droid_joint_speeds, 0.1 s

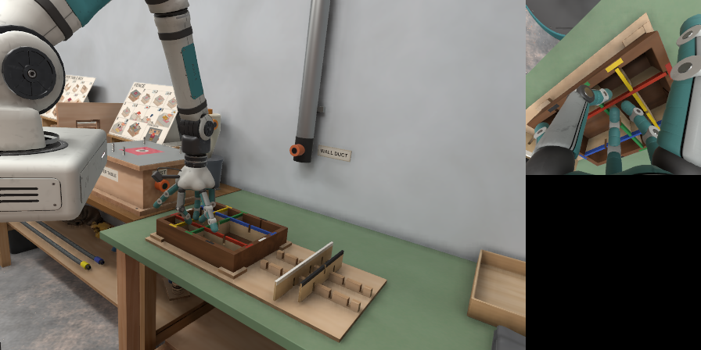R joints -46 38 119 0 22 9, 368 321 87, 0 0 -100, 80 60 0, 25, tips 0 -17 147, 113 -37 129, 11 19 150, -11 19 150, -113 -36 129. Torso joints 778. Camera 257 -583 456, 31 92 -25, 95 -29 8

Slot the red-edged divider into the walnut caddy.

[0.24, -0.07, -0.03, 0.03, 0.11, -0.87, 0.86, 0.000, 0.000, 0.000, 0.000, 0.000, 0.000, -0.019, -0.056, -0.027, 0.008, -0.034, -0.015, 0.000, 0.000, 0.000, 0.001]
